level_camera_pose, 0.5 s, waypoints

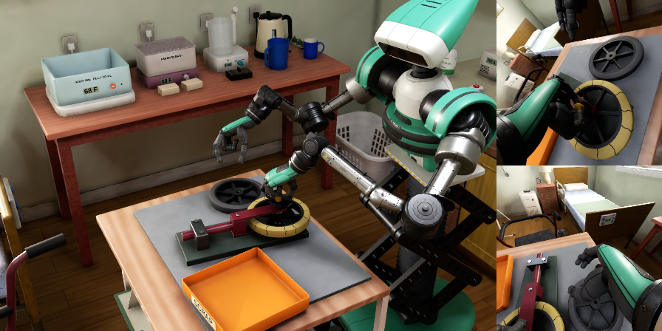R -69 853 1505, -8 82 -57, -99 1 15, 47, tips 15 16 124, 23 78 125, 6 78 125, -10 40 66, -21 39 59. L 72 934 1397, 1 100 0, 98 -1 -17, 3, tips 17 -34 107, 18 -61 108, 6 -43 68, -10 -40 61, -21 -39 55. Base. Camera 1053, -1 50 86, 100 2 0
R483713626492582443401501515047t500500500i500500500m500500500r500500500l500500500 L518733599501600500598499483003t500500500i500500500m500500500r500500500l500500500 B500500500

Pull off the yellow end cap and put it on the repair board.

R483713626492582443401501515048m501501500 L518727599500600500598500483000t503481487i505522485m500500496r500500498l500499497
